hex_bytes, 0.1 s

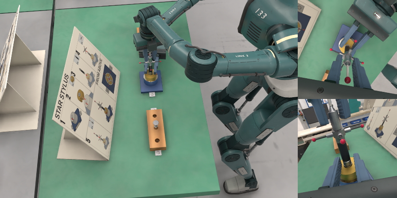R -23 1241 1059, -11 15 -98, -99 0 11, 26. L -24 1153 1054, 0 100 0, 96 0 29, 22. Base. Camera 1310, -2 80 59, 100 2 0

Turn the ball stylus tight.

800800800800800800C2780080180080F7FF7F7E66800800800
